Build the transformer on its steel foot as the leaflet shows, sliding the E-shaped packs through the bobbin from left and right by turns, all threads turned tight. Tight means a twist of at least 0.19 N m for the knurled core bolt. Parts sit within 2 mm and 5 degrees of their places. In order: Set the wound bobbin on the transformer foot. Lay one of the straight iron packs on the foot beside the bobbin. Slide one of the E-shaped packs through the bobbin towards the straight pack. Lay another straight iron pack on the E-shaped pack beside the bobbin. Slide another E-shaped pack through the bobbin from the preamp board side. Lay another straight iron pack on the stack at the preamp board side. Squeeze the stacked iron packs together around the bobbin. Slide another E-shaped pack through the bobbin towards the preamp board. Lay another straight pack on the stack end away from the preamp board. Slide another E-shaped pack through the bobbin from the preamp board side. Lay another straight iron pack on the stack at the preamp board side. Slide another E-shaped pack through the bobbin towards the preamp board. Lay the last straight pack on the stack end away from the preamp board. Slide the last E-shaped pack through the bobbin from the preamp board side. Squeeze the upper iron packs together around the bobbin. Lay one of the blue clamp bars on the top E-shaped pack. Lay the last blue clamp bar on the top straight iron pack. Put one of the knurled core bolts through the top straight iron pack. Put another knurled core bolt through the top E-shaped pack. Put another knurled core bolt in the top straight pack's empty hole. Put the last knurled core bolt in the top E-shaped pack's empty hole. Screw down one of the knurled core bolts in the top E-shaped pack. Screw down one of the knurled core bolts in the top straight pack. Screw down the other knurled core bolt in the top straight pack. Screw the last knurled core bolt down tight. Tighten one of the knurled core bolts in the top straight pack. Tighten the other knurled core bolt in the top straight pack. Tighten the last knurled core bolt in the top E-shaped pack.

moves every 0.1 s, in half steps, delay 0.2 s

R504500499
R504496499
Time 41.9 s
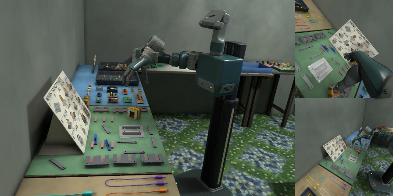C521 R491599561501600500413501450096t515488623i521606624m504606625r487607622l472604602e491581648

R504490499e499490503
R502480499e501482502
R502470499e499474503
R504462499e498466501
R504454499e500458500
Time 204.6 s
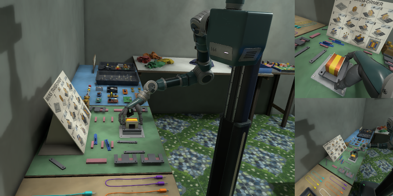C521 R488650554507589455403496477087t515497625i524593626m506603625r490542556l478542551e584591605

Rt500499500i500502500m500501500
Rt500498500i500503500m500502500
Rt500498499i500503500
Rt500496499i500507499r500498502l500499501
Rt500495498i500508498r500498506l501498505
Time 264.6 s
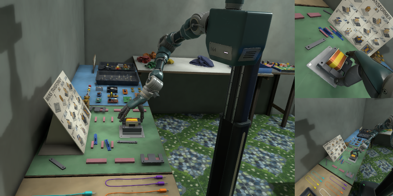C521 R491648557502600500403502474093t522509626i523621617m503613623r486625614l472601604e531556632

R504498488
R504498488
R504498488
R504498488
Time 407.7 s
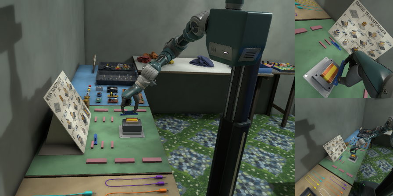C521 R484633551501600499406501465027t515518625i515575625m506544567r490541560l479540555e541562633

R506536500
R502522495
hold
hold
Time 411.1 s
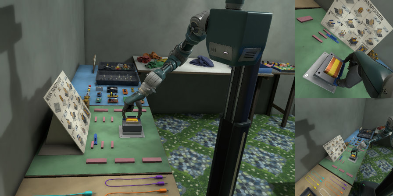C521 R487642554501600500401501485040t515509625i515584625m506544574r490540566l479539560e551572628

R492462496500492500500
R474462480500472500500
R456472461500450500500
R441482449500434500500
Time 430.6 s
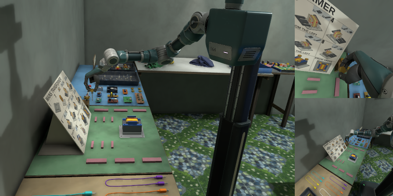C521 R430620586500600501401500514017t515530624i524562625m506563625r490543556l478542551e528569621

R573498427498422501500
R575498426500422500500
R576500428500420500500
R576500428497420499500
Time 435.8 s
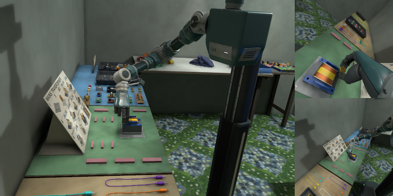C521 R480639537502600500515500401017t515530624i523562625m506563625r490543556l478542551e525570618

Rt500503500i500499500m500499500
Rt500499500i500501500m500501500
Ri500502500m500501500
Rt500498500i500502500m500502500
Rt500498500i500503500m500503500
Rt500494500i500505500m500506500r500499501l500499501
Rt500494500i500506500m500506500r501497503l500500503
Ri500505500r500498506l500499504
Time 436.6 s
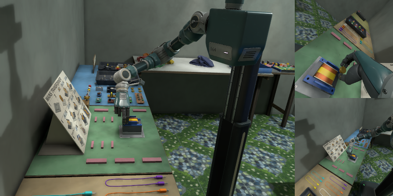C521 R480639537502600500515500401024t515527625i523566625m506566625r490543556l478542551e525570618

Rl501497504
Rm500501500r500500503l501498505
Rr500500502
Rr500500502
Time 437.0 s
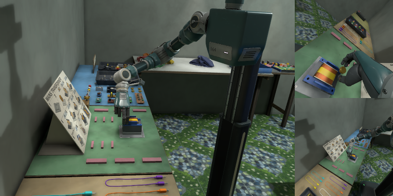C521 R480639537502600500515500401035t515522625i523571625m506572625r490540562l478539556e525570618

Rr500500502l500500502
Rr500500502
R502496499r500500502
R502478499l501500500
R498460505498506501500
R477466530498528501500
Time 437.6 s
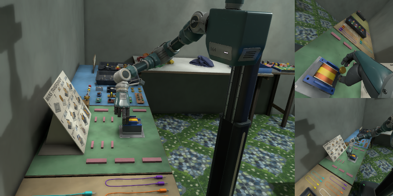C521 R480639537502600500515500401035t515521625i523572625m506572625r490540565l478539560e525570618

R455482557500550500500
R439494578500566500500
R431498587500576500500
R428498588500578500500
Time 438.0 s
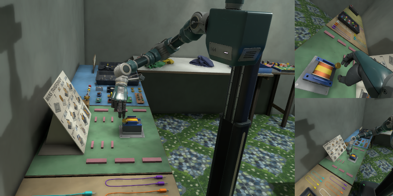C521 R474633543501600499496499400035t515521625i523572625m506572625r490540566l479539560e527564624

R428498588501578502500
R428500588501580502500
R428500588501580502500
R430500587502580499500e519538487
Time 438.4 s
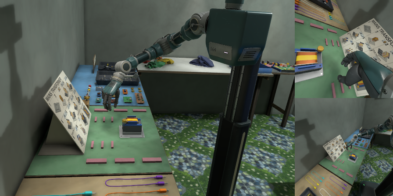C521 R459633562501600499442500418035t515521625i523572625m506572625r490540566l479539560e531557631

R430500587502580499500
R428500588503580501500
R428502588503580501500
R430502587502580499500
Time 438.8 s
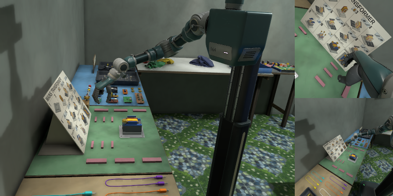C521 R442633581501600499406500465035t515521625i523572625m506572625r490540566l479539560e535563629

R429502585502578499500
R433502580503574501500
R442502570503566501500
R458500549502550499500
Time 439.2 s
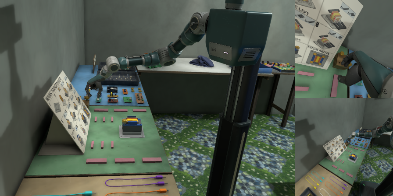C521 R426633601500600499403501523035t515521625i523572625m506572625r490540566l479539560e530573618

R475498530502534499500
R490500512
hold
R504498499502500499500
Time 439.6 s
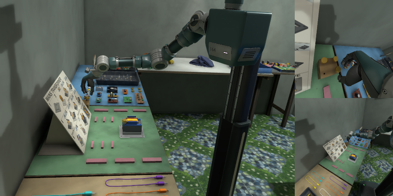C521 R416634613500600499418501558035t515521625i523572625m506572625r490540566l479539560e519574608

hold
hold
R499514492
R495530487
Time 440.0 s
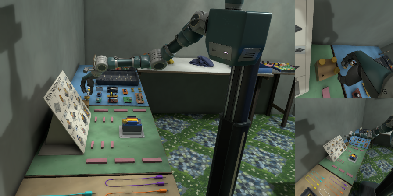C521 R415634614500600500419500559035t515521625i523572625m506572625r490540566l479539560e518574607

R498534488
R502528495
R504514501
hold
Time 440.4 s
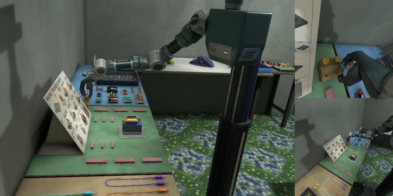C521 R414639612501600500419500559035t515521625i523572625m506572625r490540566l479539560e517575604

hold
hold
Rt500506500i500496500m500495500
hold
Rt500506500i500496500m500495500
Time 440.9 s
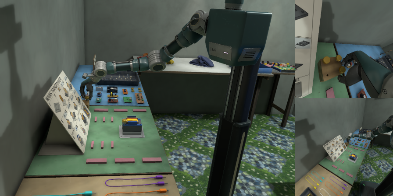C521 R414641612500600500419500559035t515521625i523572625m506572625r490540566l479539560e517576603

Rt500505500i500496500m500495500
Rt500505500i500496500m500495500
Rt500505500i500496500m500495500
Rt500500499i500496501m500500499
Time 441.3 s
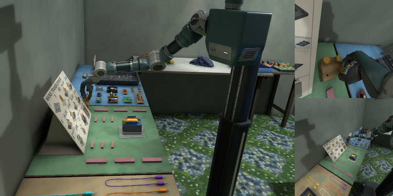C521 R414641612500600500419500559023t515528625i523567625m506566625r490540566l479539560e517576603

Rt500504499i500499500m500498499
Rt501510497i500498499m500496498r500501499l500500498
Rt501515496i499496498m500494498r500500497
Rt501511497i499496498r500500497l501500497
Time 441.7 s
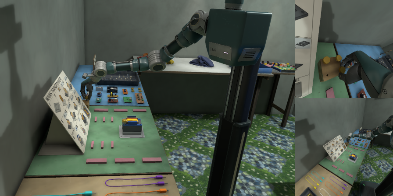C521 R414641612500600500419500559019t515530625i524564626m506564625r490540566l479539559e517576603

Rr500500497
Rr500500497l501501497
Rr500500497
hold
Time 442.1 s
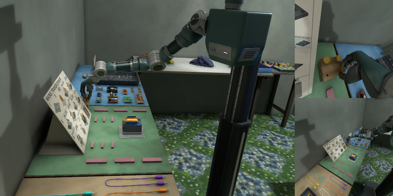C521 R414641612500600500419500559018t515531624i523564625m506564625r490540562l479539556e517576603

R504488499r500501497l500500498
R504472499
R502452499
R502436499r500501498l500501498
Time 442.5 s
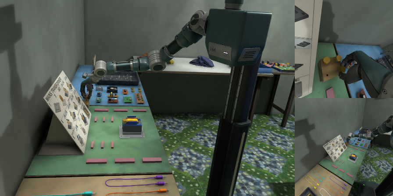C521 R414640612500600500419500559018t515531624i523564625m506564625r490541559l479540553e517576603

R506426498500498500500
R512422491500492500500t501512497i500495499m500494498e509478535
R528436477500474500500t501514496i499494499m500493498r499501499l500501499e526480548
R551468454500446500500e552484560
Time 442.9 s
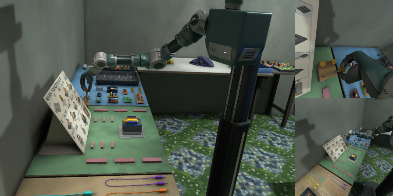C521 R414629612500600500419500559018t515531624i523564625m506564625r490542557l479541551e518574608

R569490439500428500500i499493498m499492497r499501499
R574496433500424500500r500501500
R573498431498422501500
R573500431497422499500
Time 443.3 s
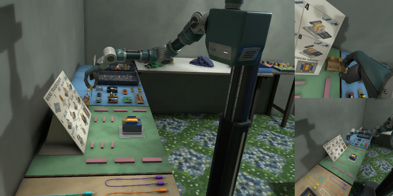C521 R426620601500600501402500521017t515532624i524564625m506564625r490542556l478542551e528570620

R573500431499422498500
R573498431500422500500
R574500433498422501500
R574500433498422501500
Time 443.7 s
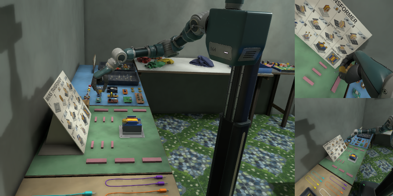C521 R441621586501600501407501464017t515532624i524564625m506563625r490543556l478542551e536561631

R574500433500422500500
R573500431499422498500e489496498
R572500429499422498500
R574500428497420499500
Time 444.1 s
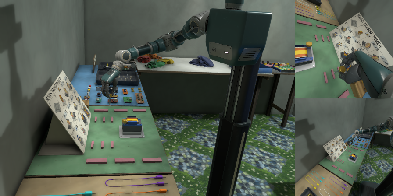C521 R457621572501600501442501419017t515532624i524564625m506563625r490543556l478542551e536553636

R570500434497424499500
R565502438500432500500
R549510453500448500500
R528524473499470498500
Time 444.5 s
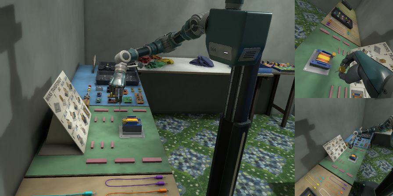C521 R472621558501600500495501400017t515532624i524564625m506563625r490543556l478542551e532555633

R513526489499488498500t500511497i499495498m500494498
Rt500509498i499496499m500495499
R504502499
Rm500495498
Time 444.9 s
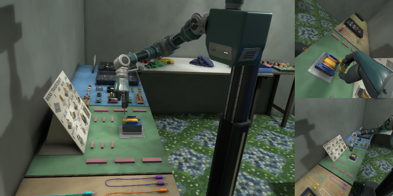C521 R477625553501600501515500401017t515531624i524564625m506564625r490543556l478542551e530560628

hold
hold
hold
hold
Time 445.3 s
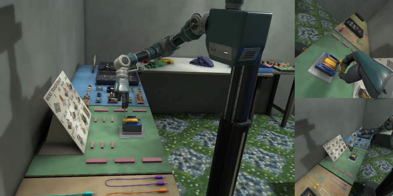C521 R477625553501600501515500401018t515531625i523564625m506564625r490543556l478542551e530561628

hold
Rt500511497
Ri499495499
Rm500494498
hold
R502498499499498503500
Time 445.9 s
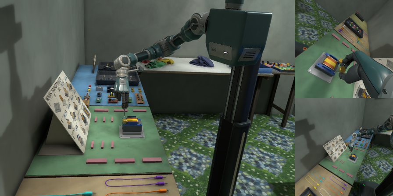C521 R477625553501600501515500401018t515531625i523564625m506564625r490543556l478542551e530561628

R503502501498498505500
R504504501498500505500
R504508501497500503500
R504508501499500503500
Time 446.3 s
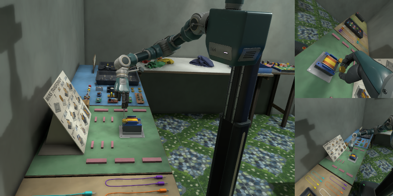C521 R477626553499600499516500401018t515531625i523564625m506564625r490543556l478542551e530561628

R502510499
R502510499
R502510499
R504510499
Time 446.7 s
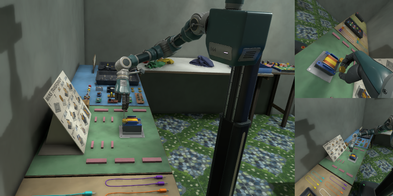C521 R477628553498600499516499401018t515531625i523564625m506564625r490543556l478542551e531562629

R504508499
R502508499
R502510499
R502510499
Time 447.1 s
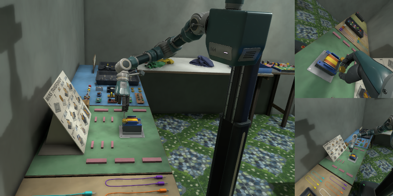C521 R477630553498600499515499401018t515531625i523564625m506564625r490543556l478542551e532563628

R502510499
R502508499
R504508499
R504510499
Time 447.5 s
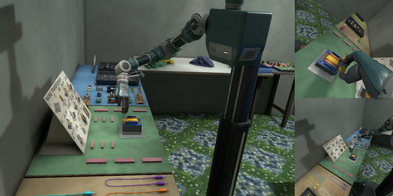C521 R477633553498600499516499401018t515531625i523564625m506564625r490543556l478542551e532564627

R504510501
R503510501
R502510499
R502510499
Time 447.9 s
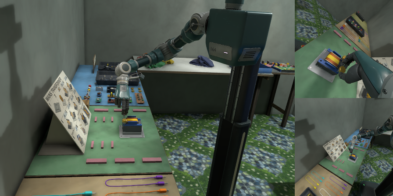C521 R477635553498600498516499401018t515531625i523564625m506564625r490543556l478542551e532565626

R502510499
R504510499
R504508499t502511497i499494498
R502506499
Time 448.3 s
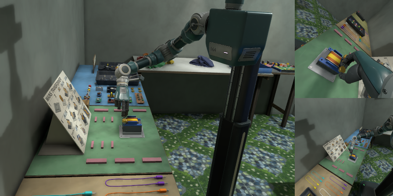C521 R477638553498600498516499401018t515531625i523564625m506564625r490543556l478542551e532567625

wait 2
R503500501t501509497i500496498m500496498
Rt500503499i500498499m500498499
Rt500499500i500501500m500501500
Rt500498500m500501500
Rt500498500i499502500m500502500
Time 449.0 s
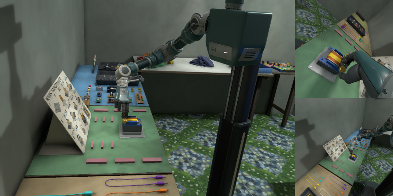C521 R477639553498600498516499401019t515531624i524565625m506565625r490543556l478542551e533568625

Rt500497500i500502500m500502500
Rt500494500i500506500m500505500r500499501l500499501
Rt500493500i500507500m500507500r500500503
Ri500505500m500504500r500499504l500499504
Ri500501500r500498507l501497505
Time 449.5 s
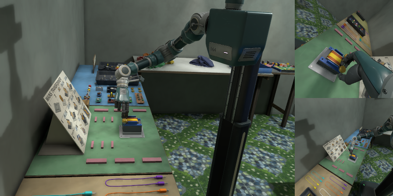C521 R477639554498600499516499401026t515527624i523568625m506568625r490543556l478542551e533568625

Rl501499506
Rr500499505
Rr500500502l500500503
Rr500500502
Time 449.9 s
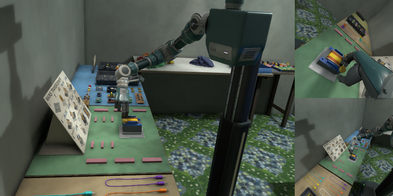C521 R477639554498600499515499401035t515522624i523573625m506572625r490540563l479539556e533568625

Rr500500501
R502496499
R502478499
R498460505498504501500
R474466533498520501500
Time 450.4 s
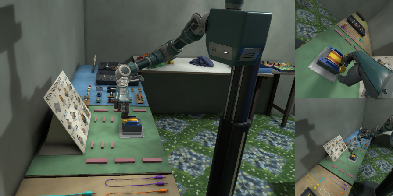C521 R477639553498600498516499401035t515522624i523572625m506572625r490540566l478539559e533567625

R449482563500536500500
R431494587500546500500
R422498596499552498500
R418498598499556498500
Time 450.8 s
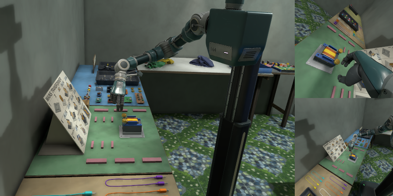C521 R469632563498600498497498400035t515522624i523572625m506572625r490540566l478539559e533563629

R418498598500556500500
R420498597501554502500
R418500598502556499500
R414500593502558499500
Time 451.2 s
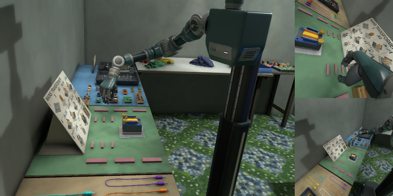C521 R451633584498600499457498410035t515522624i523572625m506572625r490540566l478539559e534561631

R408498582500562500500e458500477
R398498554500568500500e444502463
R390498525502574499500e432510446
R396500489502570499500
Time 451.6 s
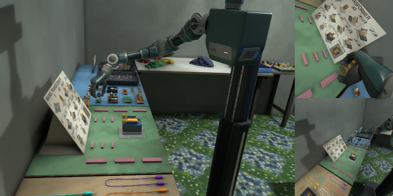C521 R432633604499600499422499437035t515522624i523572625m506572625r490540566l478539559e529561627

R406500464502560499500
R429500462501538502500
R454502472501518502500
R482502485503508501500
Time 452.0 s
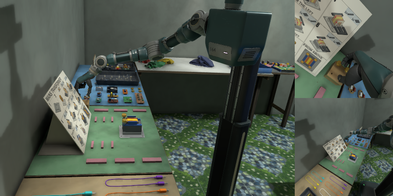C521 R410634602501600499402501480035t515522624i523572625m506572625r490540566l478539559e514563614

R497496492
hold
hold
hold
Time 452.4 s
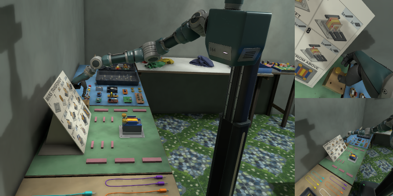C521 R405634599500600500401500485035t515522624i523572625m506572625r490540566l478539559e509564607

hold
hold
R504512492
R502526487500498500500
R502532489
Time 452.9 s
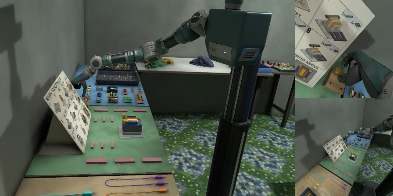C521 R405634599500600500401500485035t515522624i523572625m506572625r490540566l478539559e509564607

R504524492
R506512498
R506502498
hold
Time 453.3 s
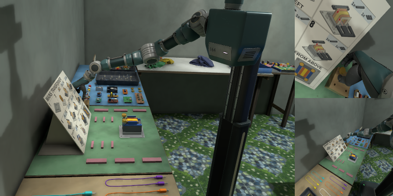C521 R405641597500600500401500484035t515522624i523572625m506572625r490540566l478539559e507566602

hold
Rt500503500i500498500m500497500
Rt500505500i500496500m500495500
Rt500505500m500495500
Rt500505500i500496500m500495500
Rt500504500i500496500m500495500
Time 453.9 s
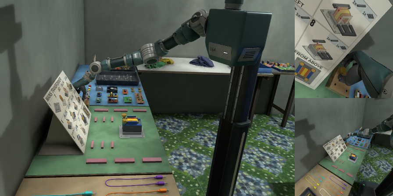C521 R405641597500600500401500484031t515524624i523570625m506569625r490540566l478539559e507567602

Rt500504500i500496500m500495500
Rt500499500i500496500m500499500
Ri500496500
Ri500496500
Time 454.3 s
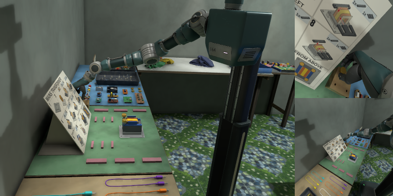C521 R405641597500600500401500484021t515528625i523565625m506564626r490540566l478539559e507567602

Ri500496500
Ri500496500
Rt500502500i501500500m500498499
Rt501507498i500499499m500496498r500500499l501500499
